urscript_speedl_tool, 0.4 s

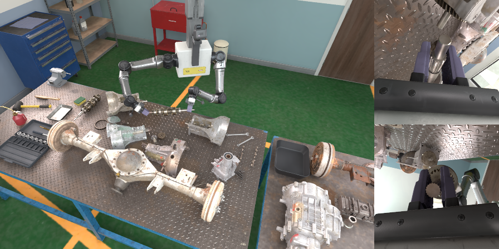R -323 1338 1481, 78 60 -16, -9 38 92, 15. L 29 1338 1515, -22 69 -69, 6 -69 -72, 21. Base. Camera 1473, 1 70 71, 100 -1 0

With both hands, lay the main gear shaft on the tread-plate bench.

speedl(in_tool([0.140, 0.081, 0.049, -0.03, 0.01, 0.04]), a=5) # right
rq_move(255) # right
speedl(in_tool([-0.025, -0.129, 0.111, 0.04, -0.01, -0.02]), a=5) # left
rq_move(254) # left
set_base([0.000, 0.000, 0.000])
